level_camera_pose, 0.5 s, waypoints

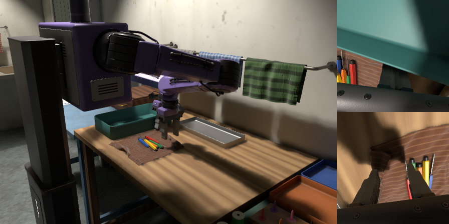R 3 479 1132, 0 100 0, -79 0 -61, 51. L -53 512 1310, -24 95 -19, 76 30 58, 3. Base. Camera 536, 0 32 95, 100 1 0
R501620533500600500421500439051 L487628578476595481576530558003 B500500500

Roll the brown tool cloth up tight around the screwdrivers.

R506621532500600500421500438043 L487628578476595481576531558004
